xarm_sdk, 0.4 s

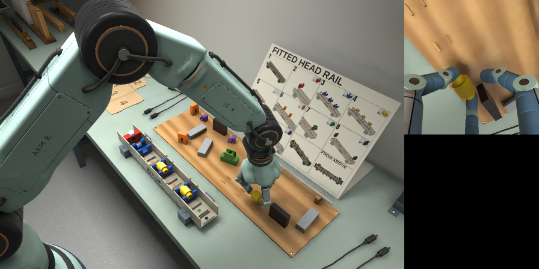R 464 -267 54, 14 -4 -99, 27 -96 7, 35, tips 0 -27 147, 19 11 144, -24 14 147. Base. Camera -44 -484 752, 57 46 -67, 61 -79 -2
arm.set_servo_cartesian([464.0, -267.5, 54.1, 175.8, -7.0, 16.5])
arm.set_gripper_position(211)
arm.move_thumb(0.0, -27.2, 146.5)
arm.move_index(19.0, 11.0, 144.4)
arm.move_middle(-23.8, 14.3, 146.6)
base.move(0.0, 0.0, 0.0)

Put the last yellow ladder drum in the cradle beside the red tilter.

arm.set_servo_cartesian([463.6, -265.0, 60.4, 175.8, -6.9, 16.5])
arm.set_gripper_position(125)
arm.move_thumb(0.0, -22.5, 144.9)
arm.move_index(20.1, 11.3, 145.5)
arm.move_middle(-20.2, 7.9, 144.5)
base.move(0.2, 0.1, 0.0)
